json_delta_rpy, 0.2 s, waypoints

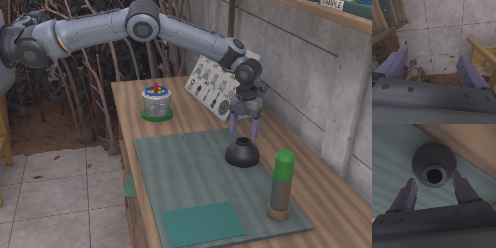R 50 -888 114, -1 0 -100, -55 -83 1, 68. L 666 -11 140, 0 0 -100, 0 100 0, 94. Base. Camera -1105 -729 716, 89 3 -45, 3 -100 0

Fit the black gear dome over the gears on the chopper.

{"right": {"position": {"x": -1.0, "y": 0.0, "z": -23.0}, "rotation": {"roll": -0.1, "pitch": 0.1, "yaw": 0.1}}, "left": {"position": {"x": 0.0, "y": -0.1, "z": 0.0}}}
